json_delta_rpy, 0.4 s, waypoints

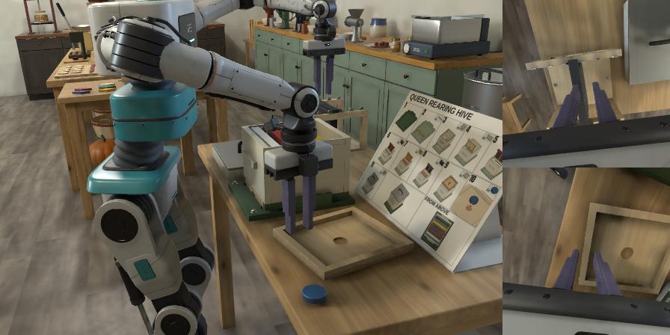R 423 -382 74, 0 0 -100, 86 51 0, 30. L 513 324 203, 0 -1 -100, -94 -35 1, 27. Base. Camera 413 -1253 529, -9 93 -35, 100 8 -4

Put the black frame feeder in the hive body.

{"right": {"position": {"x": -0.1, "y": -0.1, "z": -0.3}}, "left": {"position": {"x": 7.4, "y": 43.5, "z": -7.6}, "rotation": {"roll": 0.4, "pitch": -0.1, "yaw": 0.0}}, "base": {"forward": -0.2, "left": 0.0, "turn_left": 0.0}}
